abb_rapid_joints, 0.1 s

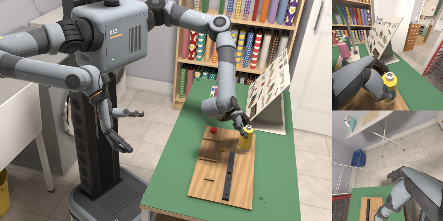R joints -44 84 39 133 -111 49 -40, 457 -288 292, 63 62 -45, 26 -73 -64, 96, tips 17 -13 122, 29 106 123, 6 107 125, -18 107 121. L joints 82 38 -106 77 -126 89 9, 608 226 96, 61 19 -77, 29 -96 0, 45, tips 17 -15 124, 26 -78 125, 6 -77 125, -13 -40 67. Torso joints 726. Base. Camera 1055 -880 916, -53 66 -54, 76 65 4
T_ROB_R: MoveAbsJ [-44.4,84.5,38.5,132.8,-110.9,49.2,-39.8], vmax, fine, tool0;
T_ROB_R: g_MoveTo 96.0;
T_ROB_R: Set_thumb [16.8,-12.7,121.9];
T_ROB_R: Set_index [29.1,106.0,123.5];
T_ROB_R: Set_middle [5.6,107.0,124.6];
T_ROB_R: Set_ring [-18.0,106.8,121.1];
T_ROB_L: MoveAbsJ [81.6,37.7,-106.3,77.1,-125.7,88.7,8.5], vmax, fine, tool0;
T_ROB_L: g_MoveTo 45.4;
T_ROB_L: Set_thumb [16.6,-15.2,123.7];
T_ROB_L: Set_index [26.3,-77.6,124.8];
T_ROB_L: Set_middle [5.6,-76.6,124.8];
T_ROB_L: Set_ring [-13.1,-40.4,66.6];
Set_torso [726.1];
Set_base [0.0,0.0,0.0];

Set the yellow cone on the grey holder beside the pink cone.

T_ROB_R: MoveAbsJ [-44.3,84.7,38.4,132.7,-110.9,49.1,-39.7], vmax, fine, tool0;
T_ROB_R: Set_index [29.1,105.9,123.5];
T_ROB_L: MoveAbsJ [81.4,37.4,-106.3,76.7,-125.8,88.4,8.5], vmax, fine, tool0;
T_ROB_L: g_MoveTo 26.8;
T_ROB_L: Set_thumb [16.6,-18.4,123.3];
T_ROB_L: Set_index [26.3,-72.6,124.8];
T_ROB_L: Set_middle [5.6,-72.4,124.4];
T_ROB_L: Set_ring [-13.1,-40.4,66.7];
